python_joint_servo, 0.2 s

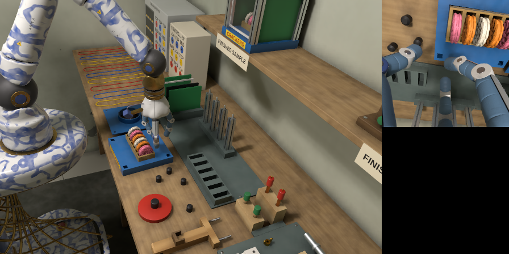R joints -13 21 -37 121 20 41 -107, 430 -124 110, 5 -1 -100, 33 94 1, 40, tips 0 -43 147, 5 3 146, -30 17 151. Torso joints 471. Base. Camera 168 -888 737, 36 72 -59, 91 -40 7
arm.servo_j([-0.235, 0.360, -0.649, 2.107, 0.341, 0.721, -1.868])
arm.gripper.move(0.040)
arm.move_thumb(0.000, -0.043, 0.147)
arm.move_index(0.005, 0.003, 0.146)
arm.move_middle(-0.030, 0.017, 0.151)
torso.move(0.471)
base.move(0.000, 0.000, 0.000)

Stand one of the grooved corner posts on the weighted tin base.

arm.servo_j([-0.167, 0.436, -0.583, 1.944, 0.382, 0.770, -1.944])
arm.gripper.move(0.037)
arm.move_thumb(0.000, -0.048, 0.147)
arm.move_middle(-0.020, 0.011, 0.150)
